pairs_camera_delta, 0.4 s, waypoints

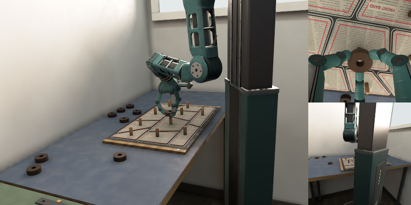R 73 40 1276, 6 96 27, -72 23 -66, 39, tips 0 -27 152, 24 14 152, -25 14 152. Base. Camera 1287, -6 -96 -27

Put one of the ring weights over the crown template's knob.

position x=+2 y=+10 z=+4 rotation rx=-0.2 ry=-0.2 rz=-0.2 grip=-15 thumb thumb_x=+0 thumb_y=+28 thumb_z=-13 index index_x=-33 index_y=-19 index_z=-21 middle middle_x=+32 middle_y=-19 middle_z=-20 | base forward=+0 left=+0 turn_left=+0.0
